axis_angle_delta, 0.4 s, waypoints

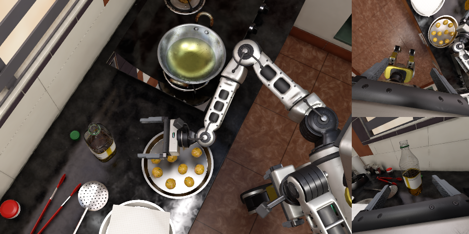R 534 -386 186, 92 -33 -22, -34 -94 0, 110. L 274 -53 460, 0 0 -100, 0 -100 0, 110. Camera 593 3 1436, -14 -32 -94, -95 30 4

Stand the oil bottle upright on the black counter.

done
